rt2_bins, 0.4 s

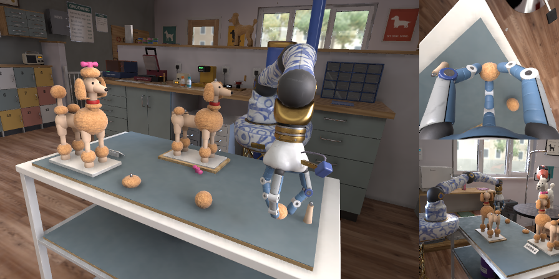R 690 216 90, 11 3 -99, 41 -91 2, 32, tips 0 -23 146, 22 13 146, -20 12 146. Base. Camera 1176 278 385, -85 -42 -31, -45 89 5

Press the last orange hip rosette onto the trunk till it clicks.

0 106 68 169 128 130 104 226 128 128 128 128 128 128 128 128 128 128 128 128
